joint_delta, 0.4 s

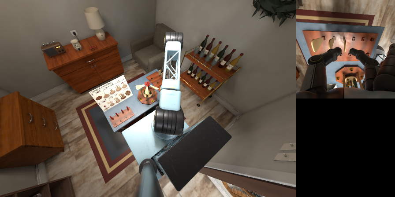R joints 42 72 -3 68 0 43 135, 636 -562 166, -7 0 -100, -100 -3 7, 23, tips 0 -25 175, 30 125 157, 0 22 178, -30 124 157. Torso joints 757. Camera -6 165 1151, 40 -28 -87, -57 -82 0

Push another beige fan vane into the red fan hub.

R499510499493501496500498t500502500m500498500
